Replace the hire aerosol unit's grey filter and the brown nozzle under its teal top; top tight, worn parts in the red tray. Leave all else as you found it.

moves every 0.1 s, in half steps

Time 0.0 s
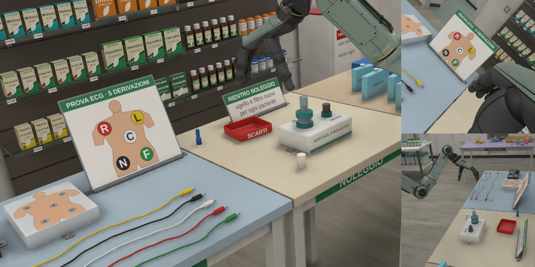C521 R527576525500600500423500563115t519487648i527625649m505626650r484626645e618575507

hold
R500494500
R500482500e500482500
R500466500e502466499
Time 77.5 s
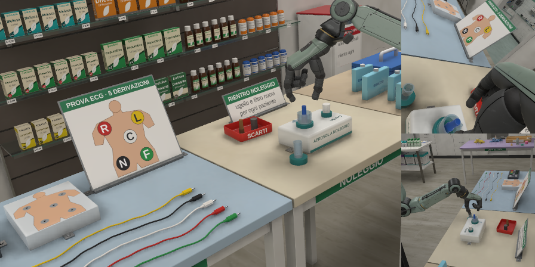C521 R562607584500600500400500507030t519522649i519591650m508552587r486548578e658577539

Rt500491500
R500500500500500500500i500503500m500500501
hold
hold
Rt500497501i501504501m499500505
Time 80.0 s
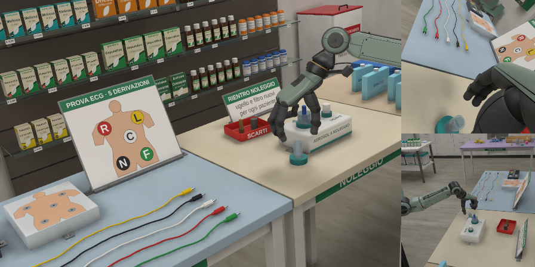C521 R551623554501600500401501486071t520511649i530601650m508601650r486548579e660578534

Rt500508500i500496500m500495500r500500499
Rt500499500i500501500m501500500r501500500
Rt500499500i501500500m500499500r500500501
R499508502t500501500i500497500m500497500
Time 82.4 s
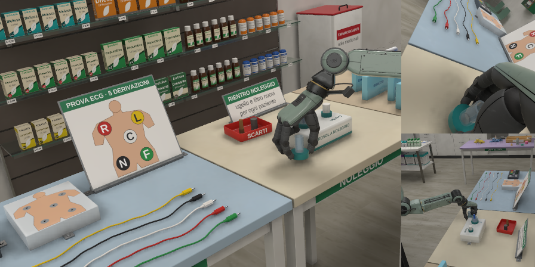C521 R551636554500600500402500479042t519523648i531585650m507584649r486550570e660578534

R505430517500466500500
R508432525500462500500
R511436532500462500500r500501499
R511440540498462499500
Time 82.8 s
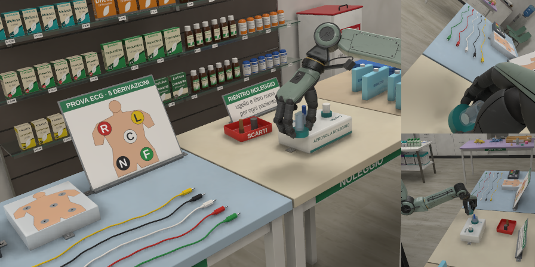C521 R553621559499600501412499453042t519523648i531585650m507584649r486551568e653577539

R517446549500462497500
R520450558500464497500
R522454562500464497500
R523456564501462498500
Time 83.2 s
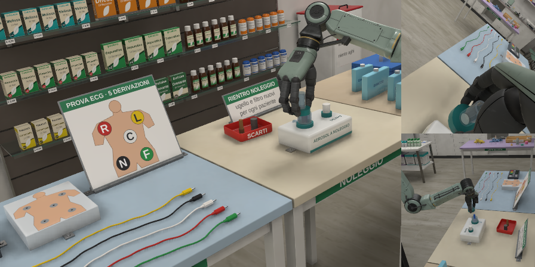C521 R557610571499600501428500430042t519523648i531585650m507584649r486551567e644573548

R519466559500462500500
R517480552498464499500
R511508537500466497500
R505538519501472498500
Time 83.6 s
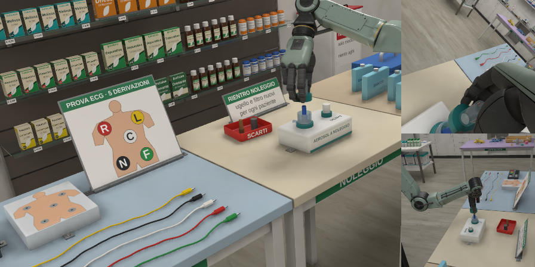C521 R561606582499600500451500413042t519523648i531585650m507584649r486551567e636569558

R502546507501482498500
R502538501
R501522498
hold
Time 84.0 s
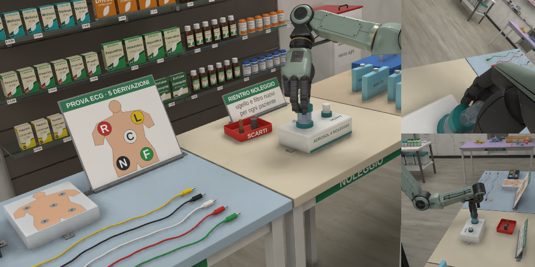C521 R561614583500600500458500409042t519523648i531585650m507584649r486551567e636568559

R500500500
hold
hold
R500504500500496500500
R500512500500492500500
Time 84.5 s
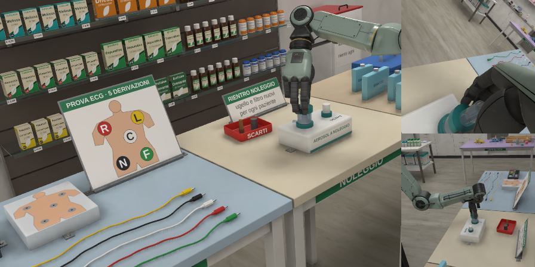C521 R561615583500600500460500409042t519523648i531585650m507584649r486551567e635568559

R500516500500488500500
R500514500500486500500
R500508500500490500500
hold
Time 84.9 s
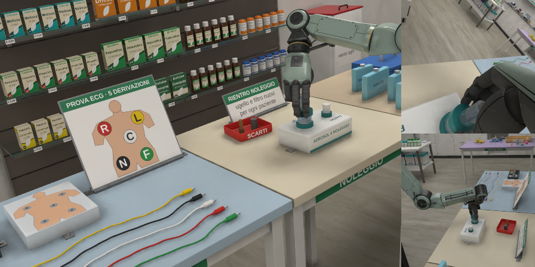C521 R561617583500600500467500406042t520523649i531585650m507584649r486551567e633567560

hold
R500504500500520500500
R499502502500544500500
R500502503500568500500
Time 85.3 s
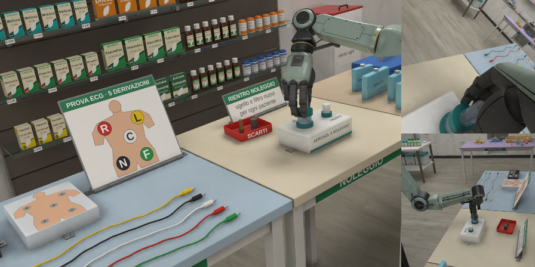C521 R561617583500600501447500415042t520523649i531585650m507584649r486551567e637569558

R500504503500586500500
R500504503500588500500
R500504503502584501500
R502504501502580501500
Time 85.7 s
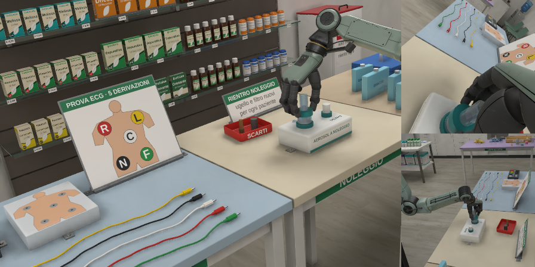C521 R561617584501600501406501465042t519523648i531585650m507584649r486551567e651575547

R502502501502576501500
R502504501502570501500
R502502501500566503500
R502502501499562502500
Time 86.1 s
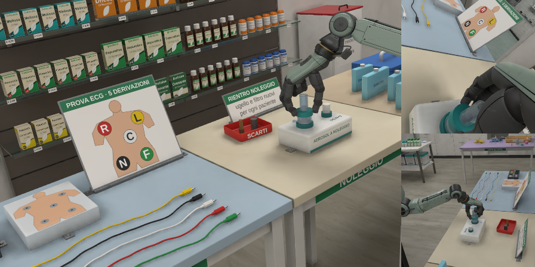C521 R561618584500600500401500516042t519523648i531585650m507584649r486551567e660578537

R500502503500560500500
R502502501503560500500
R502502501502560501500
R502502501500560500500
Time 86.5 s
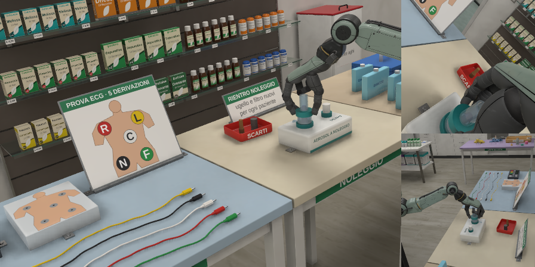C521 R562618584500600500418500558042t519523648i531585650m507584649r486551567e664578533

R503502503500560500500
R502504501500560500500
R502504501501560498500
R502502501501564498500
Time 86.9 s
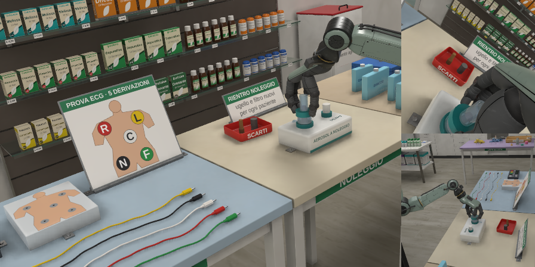C521 R562618584500600500453500588042t519523649i531585650m507584649r486551567e661578533

R502504501500568500500
R502504501500572500500
R503504500500578497500
R503504500500582497500
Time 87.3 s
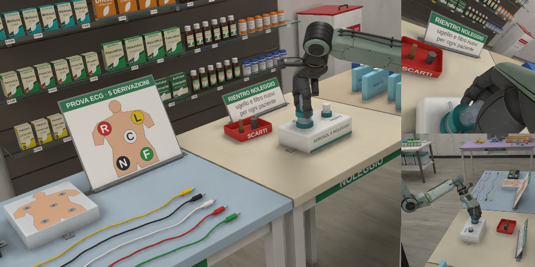C521 R562618584500600500509500600042t519523649i531585650m507584649r486551567e649576535

R502504501498572499500
R503502500498558499500
R503502500500536497500
hold
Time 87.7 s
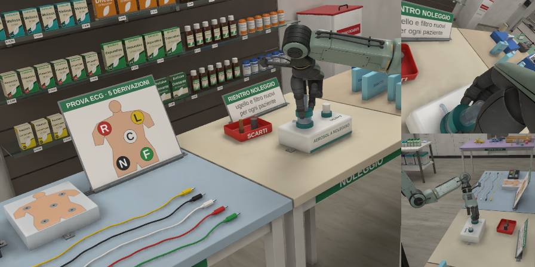C521 R562618584500600500544500590042t519523649i531585650m507584649r486551567e636573537

hold
R500502500t503524495i498487497m501490497
R498502499500496500500t501511499i499494499m500495499
R497502497t500499500i501500500m499500500
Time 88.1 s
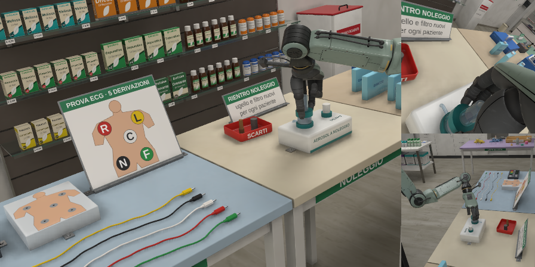C521 R562618584500600500543499590043t520523649i531585650m508584650r486551567e636572537

R497502497499496502500i500501500m499500500
Rt500499500m500501500
R498502499500492500500i499500500
R498502499500476500500t500498500i500501500m500501500
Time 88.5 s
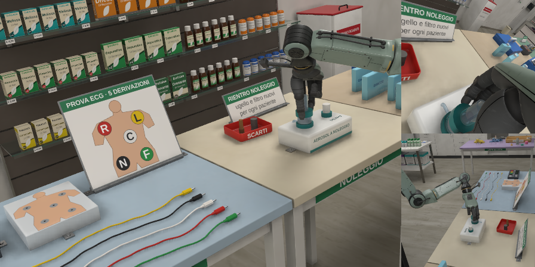C521 R562618583500600500538500593047t519521649i531588650m507587650r486551567e637573537

R498502499500458500500t500495500i500506500m500506500r500499502
R500500500500438500500t500496500i500508500m501508500r500498506
R503500500500424500500t500499500i500505499m501507499r500499506
R503500500499422502500i500501500m501502500r500499507
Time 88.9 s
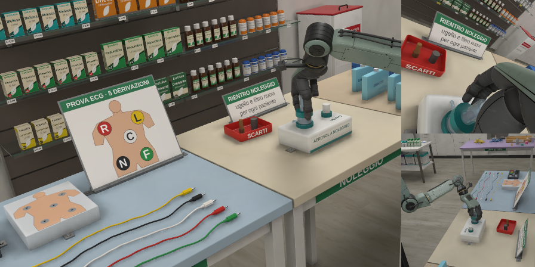C521 R562618583501600500489500599058t519518649i531594650m508595650r486550573e649576535

R502498501500426503500r500499506
R502498501500430503500r500499505
R500500500500436503500
R500500500502440501500
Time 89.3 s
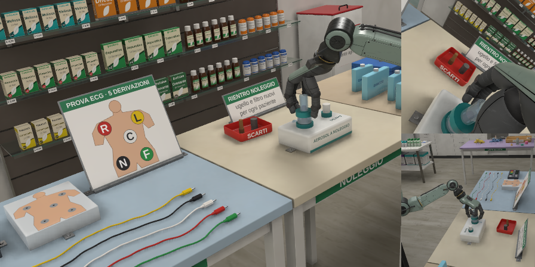C521 R562618583500600500441500581057t519518649i531594650m508594650r486549579e662578533

R502500501500440500500
R502500501499442502500
R502500501499444502500
R502500501499444502500
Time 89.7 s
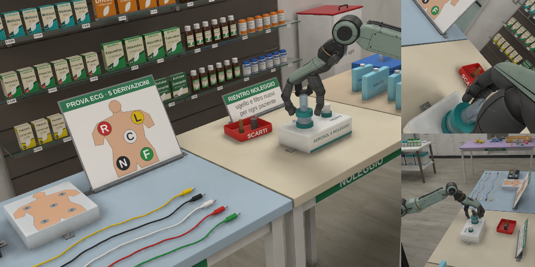C521 R562618583500600500412500547057t519518649i531594650m508594650r486549579e665578533

R499500502500442500500
R499500502500442500500
R500500500500440500500
R502500501500438500500
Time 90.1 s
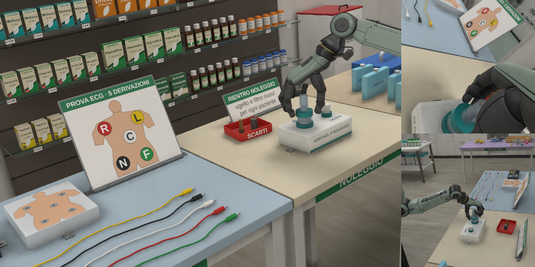C521 R562618583500600501400500503057t519518649i531594650m508594650r486549579e661578537

R500500503500434500500
R500500503498430499500
R499500502498426499500
R499500502498420499500
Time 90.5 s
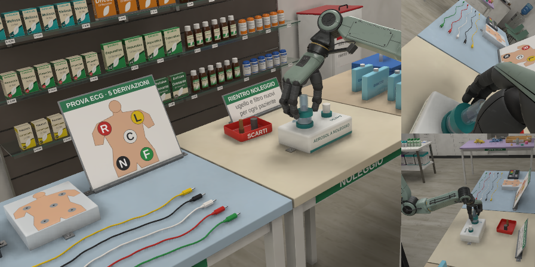C521 R562618584499600500414500449057t519518649i531594650m508594650r486549579e652576546

R500500503500414497500
R500500500500412497500
R498500499498426499500
R500500500498446499500
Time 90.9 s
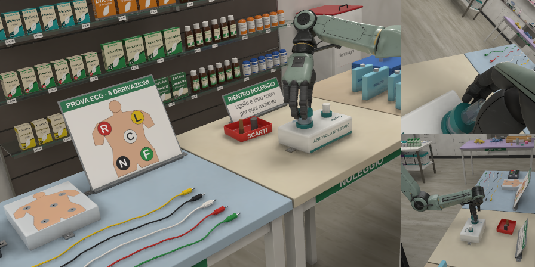C521 R562618584499600500457499410057t519518649i531594650m508594650r486549579e637569558

R500500500501470498500
R501498498501490498500
hold
R500500500
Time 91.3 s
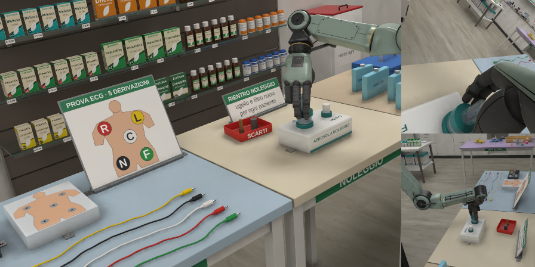C521 R562618584500600500465500406057t519518649i531594650m508594650r486549579e634567560

Rt500501500i500498500m500498500
Rt500505500i500494500m500495500
R500500500500502500500m500495500
R500500500500504500500t500505500i500494500m500495500
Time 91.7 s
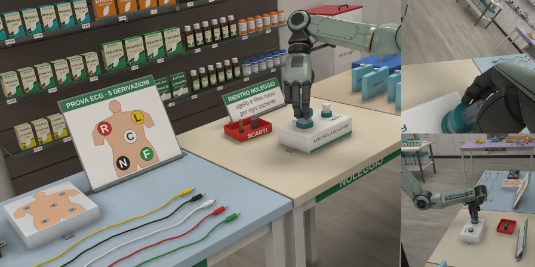C521 R562618584500600500464500407048t519523649i531589650m508589650r486549579e634567560

R502500501500504500500t500504500i500499500m500495500
R502500501t500504500m500499500
R502500501500506500500t501510498i499493498m500494498r500500499
R500500500500522500500t502523495i499485497m499488496r500500497
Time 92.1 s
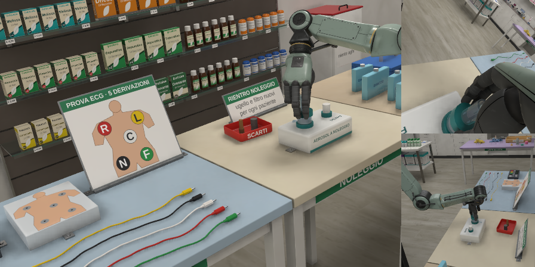C521 R562618584500600500459500409044t519525649i531588650m508588650r486549579e635568559

R500500500500542500500t503534490i498480496m499482494r500500496
R502500501500564500500i498481496
R503500500500582500500t504535489i497480495m500482494r500500497
R503500500502586501500r500500497
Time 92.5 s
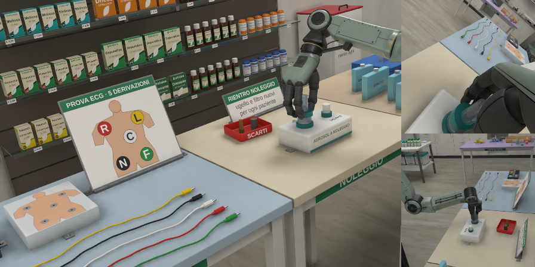C521 R562618584501600500419500441041t519526648i531587650m508587650r486549574e645573552

R500500500502580501500r500501497
R500500500502576501500r500501497
R502500501502572501500
R500500500502566501500r500501497
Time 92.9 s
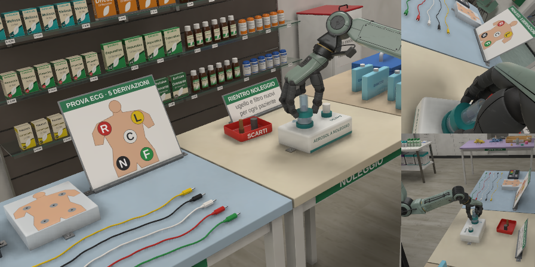C521 R562618583500600500400500495041t519526648i531587650m508587650r486550571e658577540

R500500500500562500500
R500500500500560500500
R500500500502558501500m499482494r500501498
R501500498502558501500
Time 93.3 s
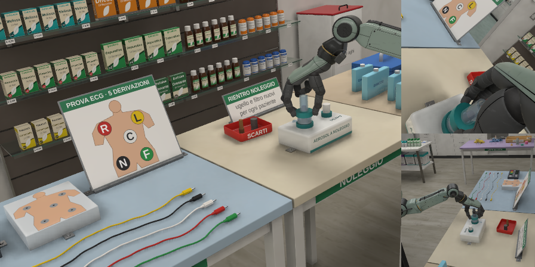C521 R562618583500600500408500540041t520526648i531586650m508587650r486551568e664578534

R500500500500556500500
R500500500500556500500
R500500500500558500500
R500500500500558500500
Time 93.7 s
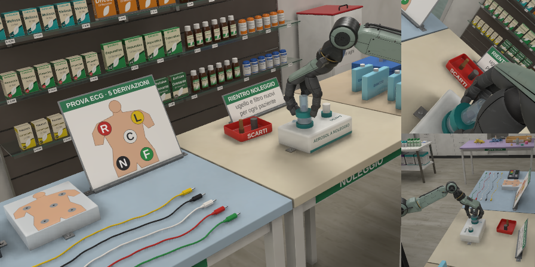C521 R562619583500600500434500576041t520526648i531586650m508587650r486551567e664578533

R500500500501560498500
R500500500501564498500
R500500500500566500500
R500502500498570499500
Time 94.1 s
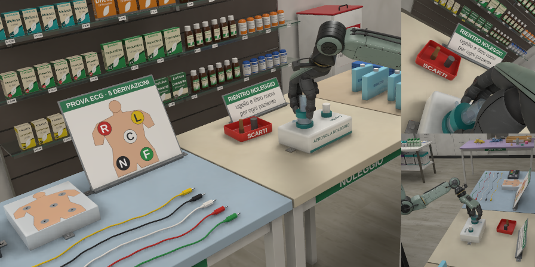C521 R562619583500600500479500598041t520526648i531586650m508587650r486551567e657578534

R502502501498578499500
R500502500500580500500
R500500500500570497500
R500500500500556497500
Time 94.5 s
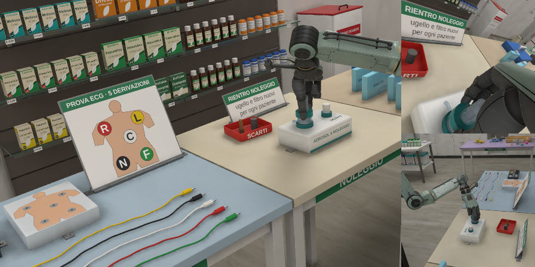C521 R562619583500600500534500594041t520526649i531586650m508586650r486551567e641574536

R502500501500532500500
R502500501
hold
hold
Rt501520496i499489498m500490498
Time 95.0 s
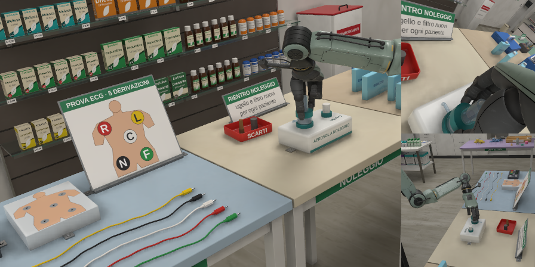C521 R562619583500600500542500591041t520526649i531586650m508586650r486551567e636573537

R500500500498498499500t500502500i500499500m500499500
R502500501498496499500t500499500i500501500m500501500
R500500500500496500500
R500500500500496500500t500500499i500501500m500501500
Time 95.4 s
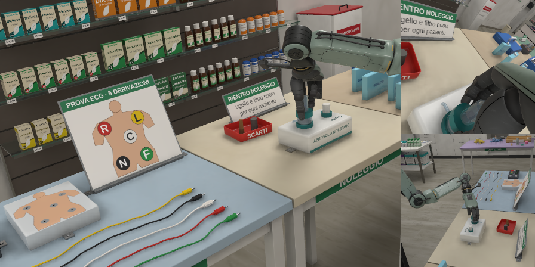C521 R562619583500600500541500591046t520523649i531588650m508588650r486551567e637573537

R500500500500494500500i500501500m500501500
R500500500500478500500t499497500i500504500m500504500
R500500500500458500500t499493500i499506500m500507500r500498505
R503500500502438501500t499494501r500497508
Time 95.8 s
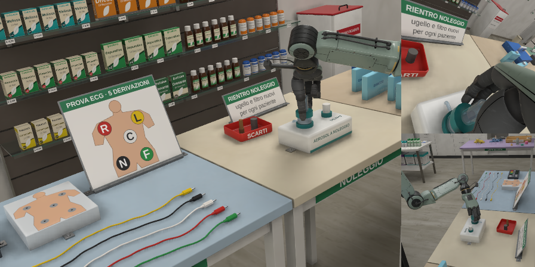C521 R562619583501600500524500597053t520520648i531592650m508592650r486551569e642574536

R503498500500424503500t500498500i500502500m500502500r500497508
R503498500499422502500t500501500m500499500r500499507
R500500500502426501500
R500500500502430501500
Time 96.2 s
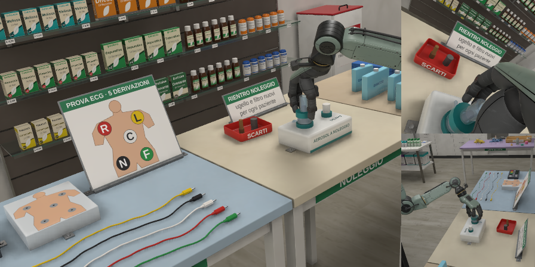C521 R562619583501600500467500594057t520518649i531594650m508594650r486548578e657578534

R500500500499434502500
R500500500499440502500r500500501
R502500501500442503500
R500500503500442503500
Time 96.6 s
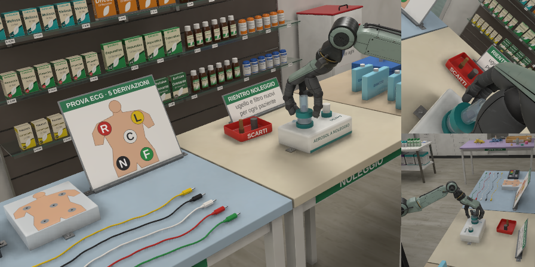C521 R562619583501600500427500568057t520518649i531594650m508594650r486548580e664578533

R500500500499442502500
R500498500500442500500
R499500502500444500500
R500500503500442500500
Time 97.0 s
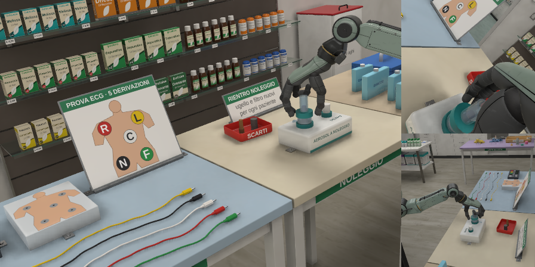C521 R562619583500600500405500530057t520518649i531594650m508594650r486548580e664578534

R502500501500440500500
R502500501499440502500
R499500502498434499500
R499500502498430499500
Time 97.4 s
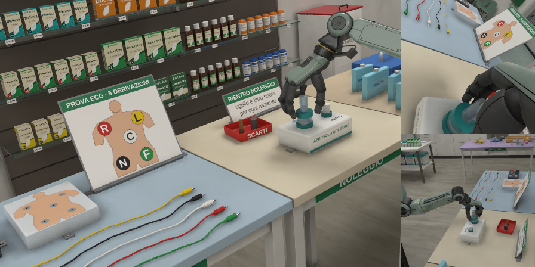C521 R562619583500600500402500482057t520518649i531594650m508594650r486548580e657577541

R499500502500424500500
R500502503500418500500
R500500503500414497500
R500500500500410497500
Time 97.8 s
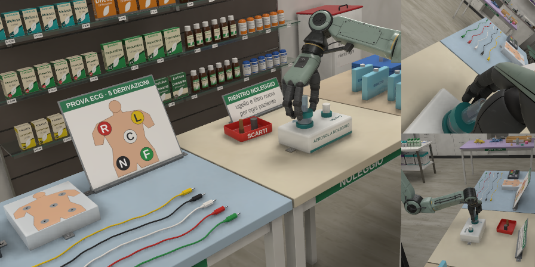C521 R562619584499600501430500428057t520518649i531594650m508594650r486548580e644572553

R498500499500416497500
R498498499500434497500
R500498500498454499500
R501500498498478499500
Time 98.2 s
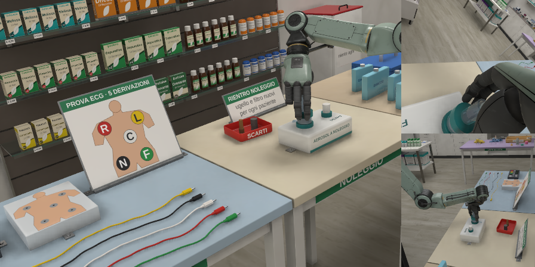C521 R562619584499600500475499403057t520518649i531594650m508594650r486548580e632566561

hold
hold
hold
R499500502501502498500t500503500i500496500m500497500
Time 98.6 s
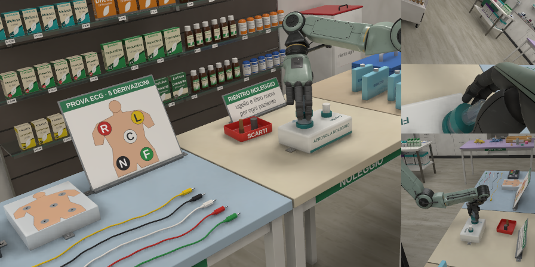C521 R562619584500600499477499403057t520518649i531594650m508594650r486548580e631565562

Rt500505500i500494500m500495500
R500500500500504500500t500505500i500494500m500495500
Rt500504500i500494500m500495500
R502500501500504500500t500504500i500499500m500499500
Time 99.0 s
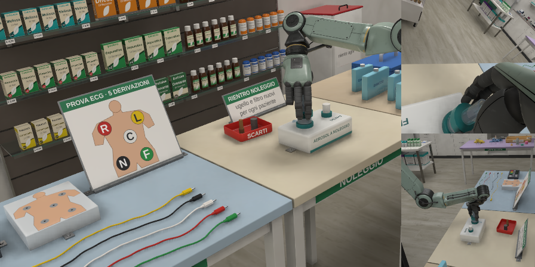C521 R562619584500600500475500403047t520523649i531588651m508589650r486548580e631566561

R502500501500506500500t500505499i499495499m500497499
R500500500500522500500t501519496i498488497m500490496r500501497
R500500500500544500500t503532491i498481495m500483494r500500496
R502500501502568501500t504536489i498480495m500482494
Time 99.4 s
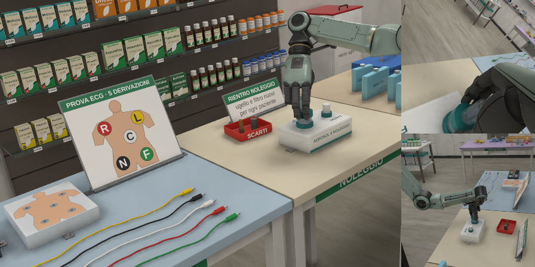C521 R562619584501600500458500409043t519525648i531587650m508587649r486549577e636568559

R502500501502586501500t504536489i498479495m499481494r500500497
R502500501502588501500r500500497
R501500498500586500500r500500497
R500500500500582500500r500501497
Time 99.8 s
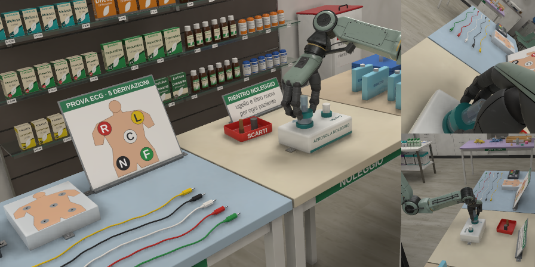C521 R562619583501600500411501454042t520526648i532586650m507587649r486548573e651575547

R502500501502576501500r500501497
R503500500502570501500
R501500498502564501500r500501497
R500500500502560501500
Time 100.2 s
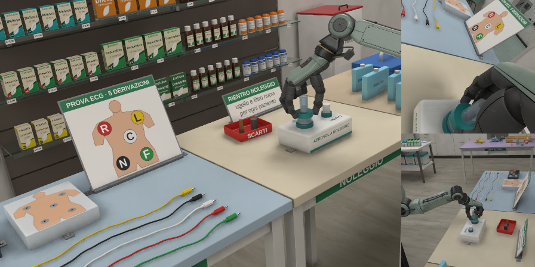C521 R562619583500600499400500507042t520526648i532586650m507587649r486550570e661578537

R502500501502558501500
R503500500502558501500m500482494r500502499
R501500498501558498500
R500500500501556498500
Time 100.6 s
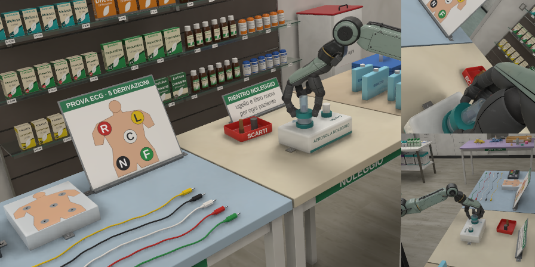C521 R562619583500600500414500550042t521526648i532586650m508587650r486552568e665578533

R500500500500556500500
R501500498500558500500
R500500500500560500500
R500500500500560500500
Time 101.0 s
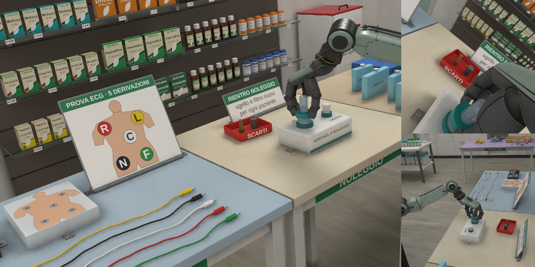C521 R562619583500600500444500583042t521525648i532586650m508586650r486552568e663578533

R500500500501564498500
R500500500501570498500
R500500500498570499500t501536488
R500500500498562499500
